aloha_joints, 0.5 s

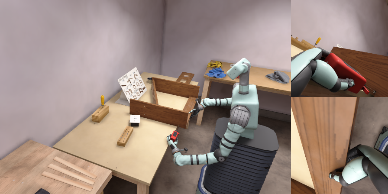R joints 0 45 -11 114 84 -50 153, 449 -227 734, 65 76 -1, -1 -1 -100, 12, tips 15 27 104, 18 51 105, 6 51 105. L joints 17 7 17 70 143 -83 -17, 491 181 743, 9 -100 3, -91 -10 -41, 36, tips 18 -15 104, 17 -64 105, 3 -62 105. Torso joints 175. Base. Camera 242 1466 1787, 32 -82 -47, -92 -38 4
[0.290, 0.127, 0.288, 1.226, 2.492, -1.442, -0.302, 0.44, 0.018, -0.015, 0.104, 0.017, -0.064, 0.105, 0.003, -0.062, 0.105, 0.003, 0.790, -0.186, 1.984, 1.460, -0.873, 2.676, 0.15, 0.015, 0.027, 0.104, 0.018, 0.051, 0.105, 0.006, 0.051, 0.105, 0.175, 0.000, 0.000, 0.000]

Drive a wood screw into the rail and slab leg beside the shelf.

[0.290, 0.104, 0.280, 1.237, 2.474, -1.428, -0.318, 0.25, 0.016, -0.043, 0.096, 0.017, -0.052, 0.103, 0.004, -0.052, 0.102, 0.013, 0.783, -0.196, 1.983, 1.456, -0.877, 2.685, 0.00, 0.021, 0.067, 0.079, 0.016, 0.025, 0.090, 0.004, 0.035, 0.096, 0.175, 0.000, 0.000, 0.000]
